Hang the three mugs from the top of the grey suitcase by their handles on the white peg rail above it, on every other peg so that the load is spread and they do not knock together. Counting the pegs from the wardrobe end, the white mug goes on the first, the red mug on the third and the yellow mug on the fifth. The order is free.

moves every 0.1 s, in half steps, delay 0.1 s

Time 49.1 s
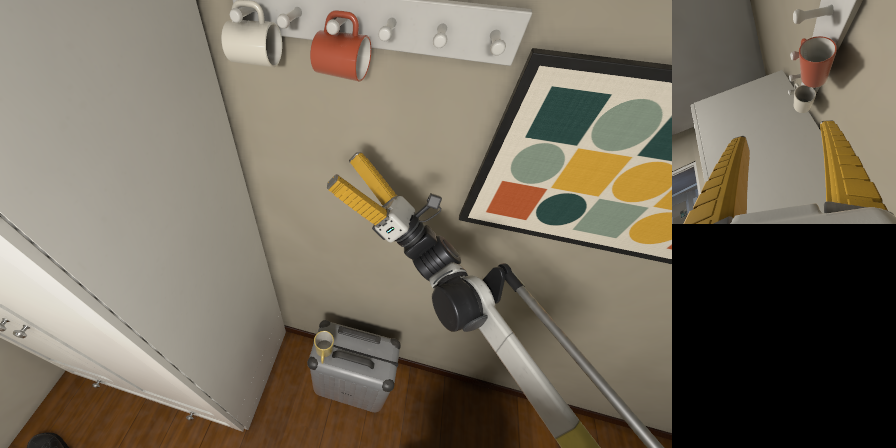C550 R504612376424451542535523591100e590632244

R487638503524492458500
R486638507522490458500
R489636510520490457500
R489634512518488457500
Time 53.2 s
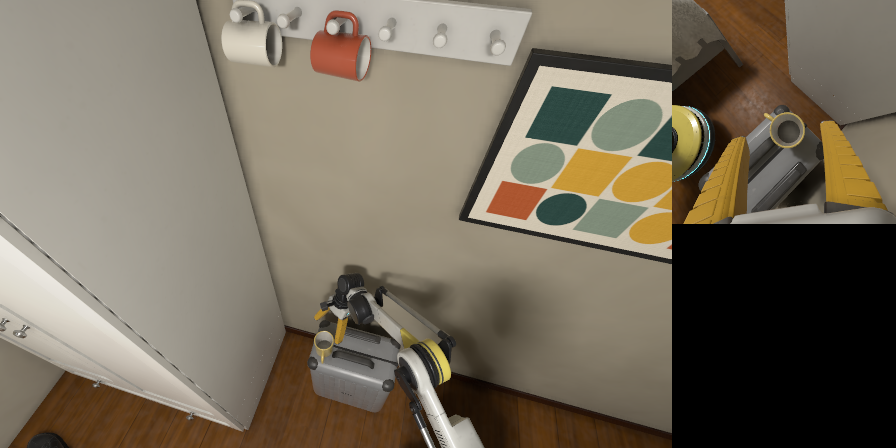C550 R494821382468591472434500575100e555709316

R500550500e500550500
R500534500e500538498
R500516500
hold
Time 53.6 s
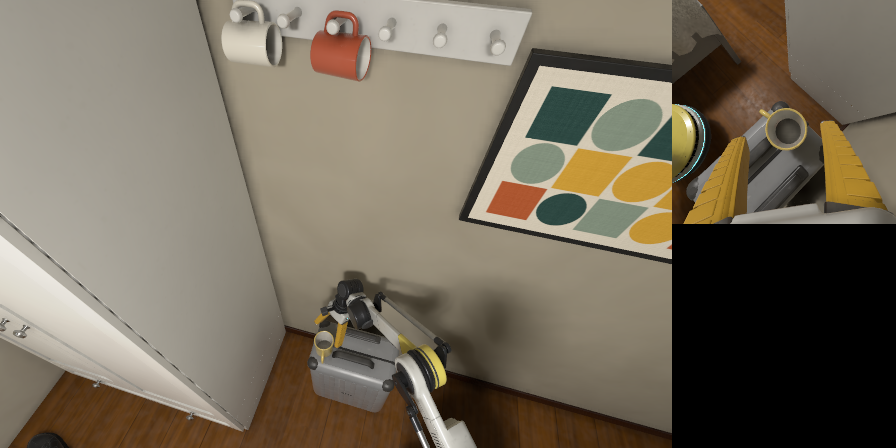C550 R494828383468591472434500575100e555717316

hold
hold
hold
R497518497
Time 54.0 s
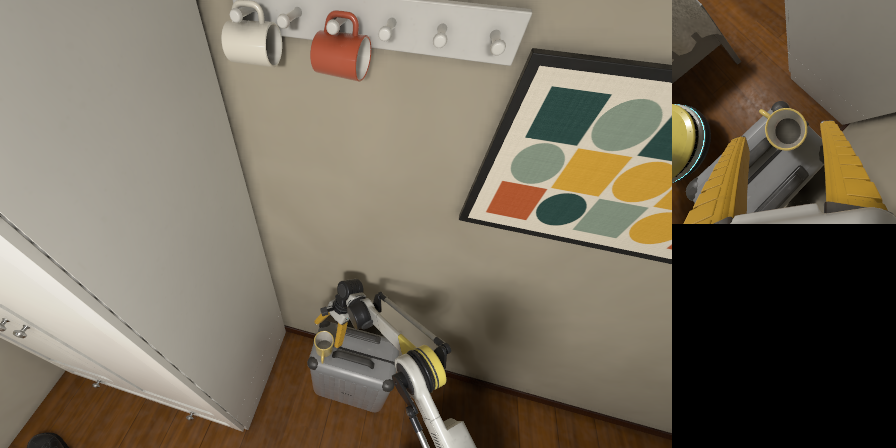C550 R494828383468591472434500575100e555717316

R491536494
R487548493
R488552491
R488552491
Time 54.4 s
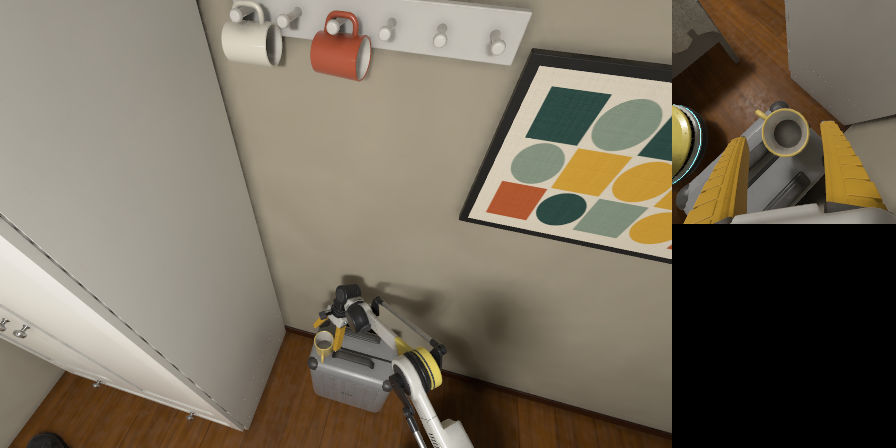C550 R493836381468591472434500575100e553721317

R488550491
R491540494
R495526495
hold
